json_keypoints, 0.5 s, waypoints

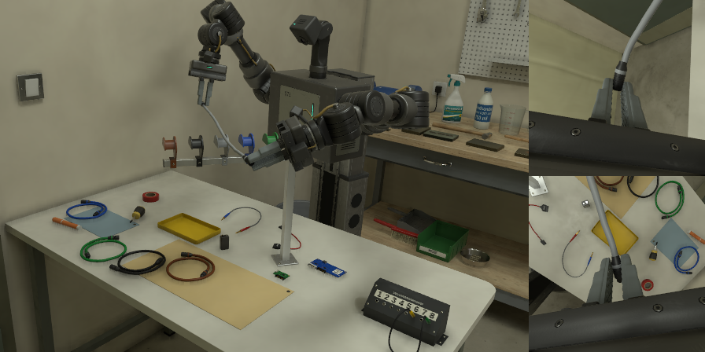R 530 -3 439, 24 14 -96, 91 -37 17, 12. L 725 536 434, 81 -42 -41, -48 -6 -88, 12. Base. Camera 1390 1413 807, -58 -74 -35, -79 61 5
{"right": {"points": [501.9, -19.7, 554.8, 515.3, 3.2, 436.7, 545.0, -8.8, 442.2]}, "left": {"points": [627.9, 586.0, 483.1, 717.5, 535.2, 419.4, 733.0, 537.1, 447.9]}, "base": [0.0, 0.0, 0.000]}

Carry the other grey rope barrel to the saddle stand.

{"right": {"points": [503.8, -15.9, 364.5, 535.5, 40.2, 262.9, 553.4, 31.7, 265.7]}, "left": {"points": [615.3, 554.4, 290.3, 701.5, 487.0, 240.1, 713.0, 493.3, 255.2]}, "base": [0.1, 0.0, 0.000]}
